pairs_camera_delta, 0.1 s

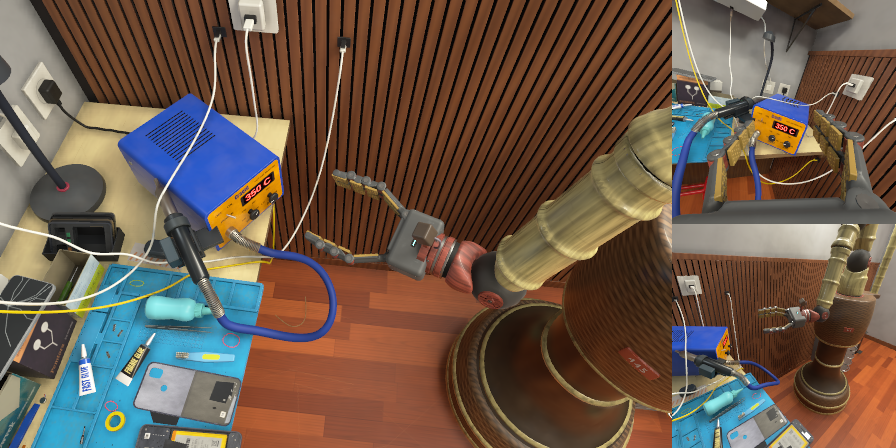R -11 -24 739, -88 -38 29, 43 -89 16, 94. Camera 804, 2 -52 -86

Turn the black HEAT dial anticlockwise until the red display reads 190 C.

position x=-23 y=+8 z=+42 rotation rx=-0.1 ry=+0.2 rz=+0.0 grip=-35
